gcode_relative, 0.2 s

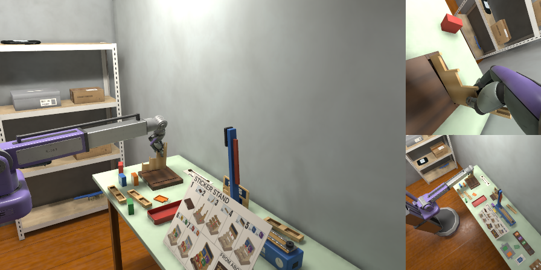R 852 145 108, 33 -18 -93, -16 96 -25, 1, tips 15 40 122, 20 57 122, 5 54 123, -12 51 119, -28 53 107. Base. Camera 66 -1378 797, 55 77 -31, 82 -58 1

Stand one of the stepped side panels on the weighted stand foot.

G91 G1 X-0.7 Y-5.0 Z-0.9 A2.8 B-0.5 C0.0 S0.0
